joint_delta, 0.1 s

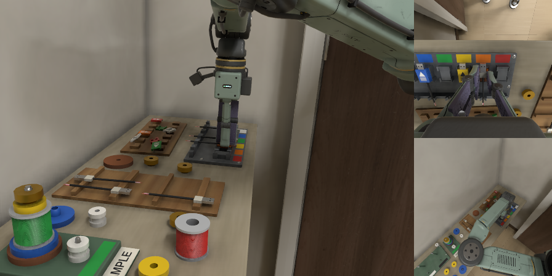R joints -47 108 90 127 76 79 -87, 590 -112 41, 0 0 -100, -14 99 0, 14. Torso joints 619. Base. Camera 420 617 276, 27 -91 -30, -96 -29 4

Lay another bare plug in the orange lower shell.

R500500500500500500500510 B500500500
